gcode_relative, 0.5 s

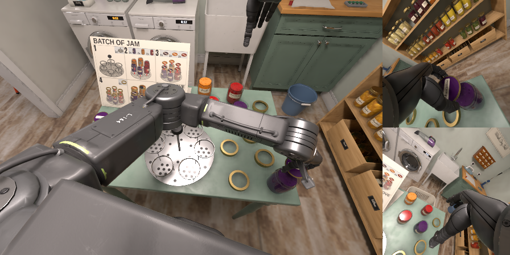R 567 14 405, 0 0 -100, 100 0 0, 81, tips 13 -10 103, 18 89 104, 3 90 105, -11 90 102, -24 88 86. L 383 -218 141, 0 0 -100, -50 87 0, 58, tips 13 -4 104, 20 -75 105, 5 -74 105, -8 -34 55, -18 -33 49. Base. Camera 123 21 600, 54 17 -82, 30 -95 0

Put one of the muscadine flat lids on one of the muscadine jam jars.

T2 G91 G1 X-10.4 Y0.0 Z-22.4 A0.0 B0.0 C0.0 S54.6
